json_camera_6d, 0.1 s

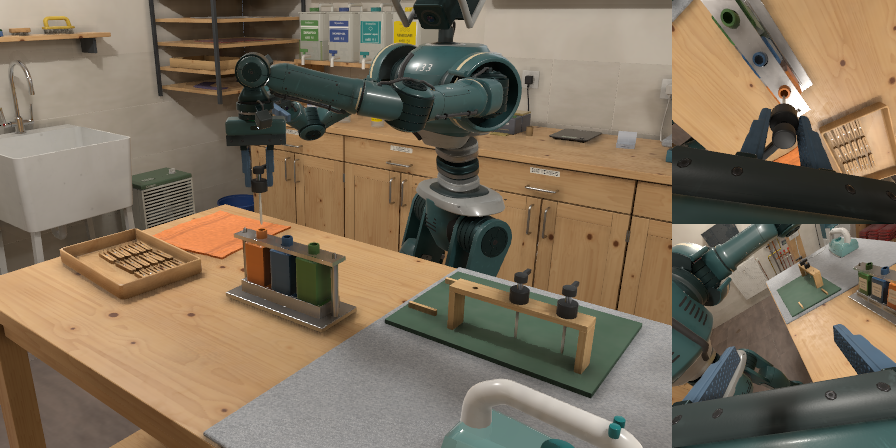R -77 -291 1571, 66 52 -54, -75 42 -51, 110. L -150 -86 1212, 1 94 33, -100 3 -6, 31. Base. Camera 565, -1 -94 -33
{"right": {"position": [-0.077, -0.291, 1.571], "rotation": [0.040, -0.743, -0.669, -0.754, 0.416, -0.508], "gripper": 0.110}, "left": {"position": [-0.150, -0.086, 1.212], "rotation": [0.066, 0.334, -0.940, -0.998, 0.032, -0.058], "gripper": 0.031}, "base": [0.000, 0.000, 0.000]}

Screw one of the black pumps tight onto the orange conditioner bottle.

{"right": {"position": [-0.077, -0.291, 1.571], "rotation": [0.040, -0.743, -0.669, -0.754, 0.417, -0.508], "gripper": 0.110}, "left": {"position": [-0.150, -0.071, 1.218], "rotation": [0.074, 0.339, -0.938, -0.997, 0.030, -0.068], "gripper": 0.022}, "base": [0.000, 0.000, 0.000]}
